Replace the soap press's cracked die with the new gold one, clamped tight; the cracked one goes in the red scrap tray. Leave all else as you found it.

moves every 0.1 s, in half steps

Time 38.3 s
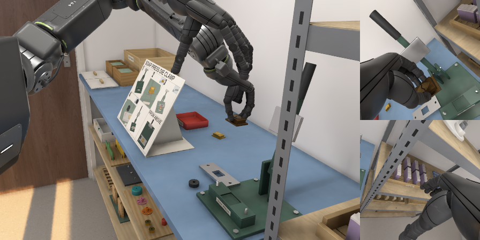C522 R510530368500600500599500486081t513490603i518589604m503590605r489590602l476588586e447478306 L534570426500600500409500459018t512478604i519447605m504447605r492464548l482466543e458498463

B499502498
B495506493
L496496499 B490513486
B485519480
B480526473
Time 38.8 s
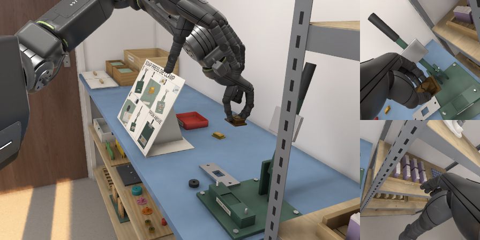C522 R507530368500600500598500482081t513490603i518589604m503590605r489590602l476588586e441478309 L533570425500600500407500463018t512478604i519447605m504447605r492464548l482466543e458498467

Lt501472489m500514494l500499500 B476532466
B472538460
B468542455
B465547451
B463551447
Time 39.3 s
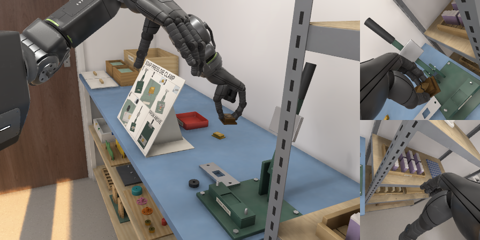C522 R493530374500600500594500466081t513490603i518589604m503590605r489590602l476588586e421478325 L528570427500600500402500479018t509478604i519448605m505446606r492464548l482465543e461498478

B461554444
Lt505473489m499516492 B459556441
B458558439
B458559438
B458560438
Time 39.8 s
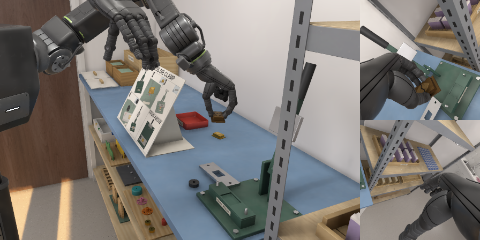C522 R478530385500600500586500448081t513490603i518589604m503590605r489590602l476588586e396478353 L523569429500600500400500499018t510478604i519448605m504447606r492464548l482465543e469498493

B458559439
B459557441
B461554443
B463551446
B465547450
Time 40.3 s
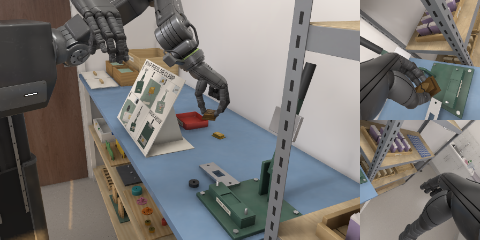C522 R465530400500600500571500430081t513490603i518589604m503590605r489590602l476588586e378478386 L518570433500600500402500522018t511478604i519447605m504447606r492464548l482465543e479498507

B468543455
B472538460
B476532466
B480526472
Lt505472489m500515493 B484520479
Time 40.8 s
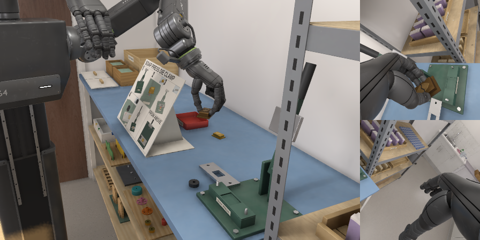C522 R459530410500600500561500421081t513490603i518589604m503590605r489590602l476588586e370478408 L516570436499600500406500534018t511478604i519447605m504447606r492464548l482465543e487498514

B489514486
B495507493
hold
hold
L502504517500494500500
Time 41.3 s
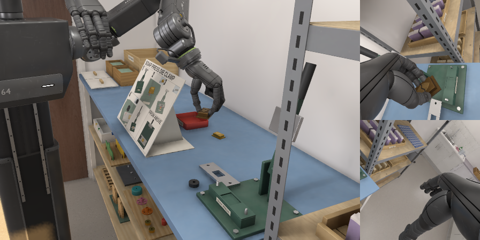C522 R458530411500600500560500420081t513490603i518589604m503590605r489590602l476588586e369478413 L516570436500600500407500536018t512478604i519447605m504447606r492464548l482465543e489498516

L511512542500488500500
L522522572500478500500
L530532593500470500500
L537540609500464500500
L539548619502460499500
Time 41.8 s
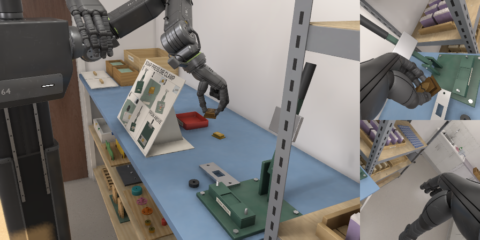C522 R458530412500600500560500420081t513490603i518589604m503590605r489590602l476588586e369478413 L521575451499600499402499520018t512478604i519447605m504448606r492464548l482465543e490502525

L543550626502456499500
L543552631502454499500e497544576
L545552634502454499500e489532571
L545550634502454499500e486526564
L546550636502454499500e483524558
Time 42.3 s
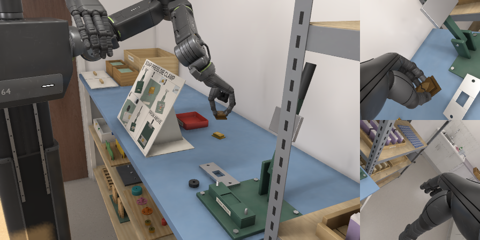C522 R458530412500600500560500420081t513490603i518589604m503590605r489590602l476588586e369478413 L531586476499600499400499490018t512478604i519447605m504448606r492464548l482465543e490510541

L546550636502454499500t502472489i498515494e482520552
L546552636502454499500e483512541
L544550637504454498500e484504531
L539550640504454498500e485504528
L533548641504454498500e484502526
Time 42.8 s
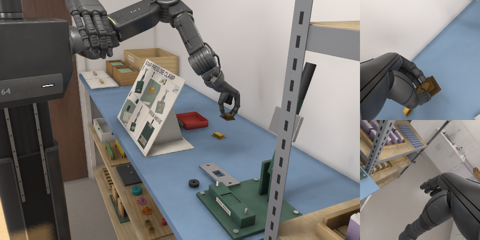C522 R458530411500600500560500420081t513490603i518589604m503590605r489590602l476588586e369478413 L540596502500600499408499461018t511478604i518447605m503448606r492464548l482465543e486513549

L520546643502454499500e484498522
L509544642502452499500e485490515
L496538640502450499500
L482534634502448499500
L470530628502448499500
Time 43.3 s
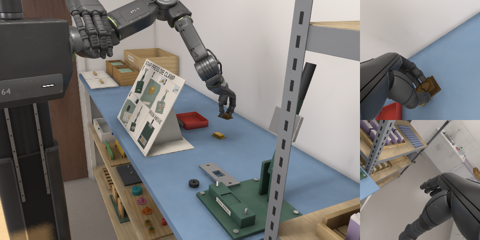C522 R458530411500600500560500420081t513490603i518589604m503590605r489590602l476588586e369478413 L541605528499600499425499434018t511478604i518447605m503448606r492464548l482465543e483511553

L458526623502448499500
L447524620502448499500
L441522616502446499500
L433520614502446499500
L428518609503446501500
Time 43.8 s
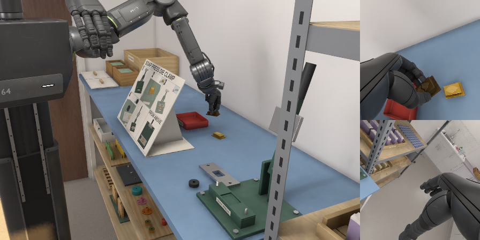C522 R458530411500600500560500420081t513490603i518589604m503590605r489590602l476588586e369478413 L532611551500600499453499412018t511478604i518447605m503448606r492464548l482465543e480508555

L426516609503448501500
L426518609503448501500
L426518609502448499500
L427520608502448499500
L434530595502460499500t501472489
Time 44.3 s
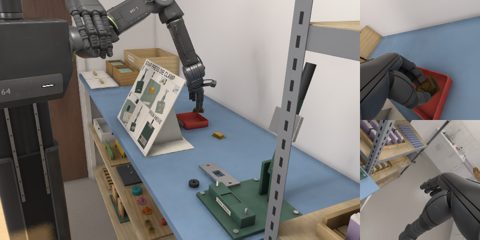C522 R458530411500600500560500420081t513490603i518589604m503590605r489590602l476588586e369478413 L518616572500600500485500401018t511478604i518447605m503448606r492464548l482465543e477506557

L445540580501474502500
L461546554501486502500
L476542533
L487530514
hold
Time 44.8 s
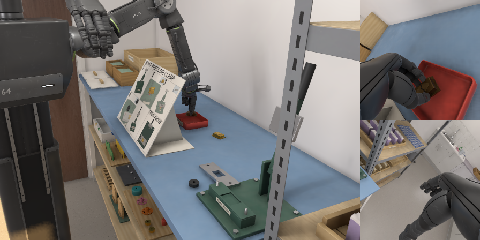C522 R458530412500600500560500420081t513490603i518589604m503590605r489590602l476588586e369478413 L512624581499600500494500400018t510478604i518448605m503447606r492464548l482465543e479511558

hold
hold
hold
hold
L499512503501500497500
L499526503
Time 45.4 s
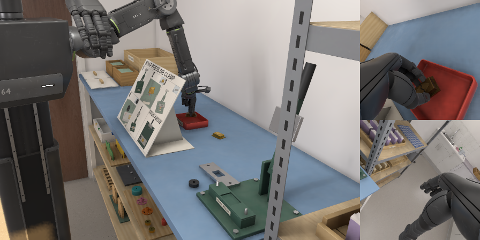C522 R458530411500600500560500420081t513490603i518589604m503590605r489590602l476588586e369478413 L512625581500600500494500400018t510478604i518448605m503447606r492464548l482465543e480512558

L499538503
L499542503
L498534501
L498522501
hold
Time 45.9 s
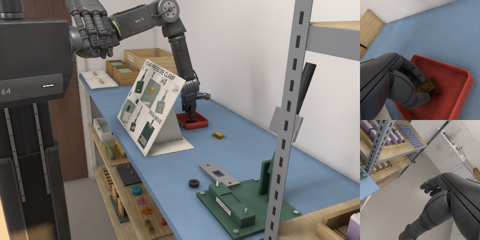C522 R458530412500600500560500420081t513490603i518589604m503590605r489590602l476588586e369478413 L513632581500600500494500400018t510478604i518448605m503447606r492464548l482465543e482519559

Lt504472489
L497500499
hold
hold
hold
Lt502478493i500512496m501511496
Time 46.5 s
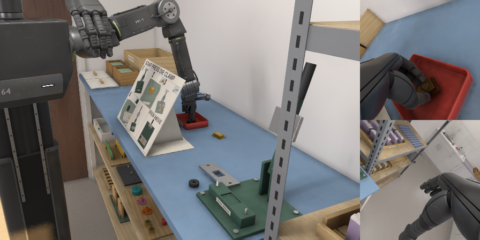C522 R458530411500600500560500420081t513490603i518589604m503590605r489590602l476588586e369478413 L513633581501600500494500400018t510478604i518447605m503447606r492464548l482465543e482519559

L496498500500502500500t501492499i500504499m501504499
Lt500501500i500499500m499500500
L496494502500500500500t500501500i499498500m499499500
L496478502t500501500i499498500m499498500
L497458499500500500500t500501499i499498500m500498499
